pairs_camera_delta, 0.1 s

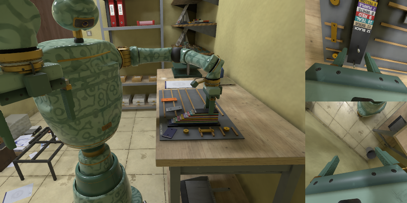R -223 51 362, 5 92 40, 56 -35 75, 110. L 271 35 841, 4 92 40, 4 -40 91, 54. Base. Camera 463, -5 -92 -40

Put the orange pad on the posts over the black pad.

L: position x=+0 y=-3 z=-1 grip=+5 | base forward=+0 left=+0 turn_left=+0.0
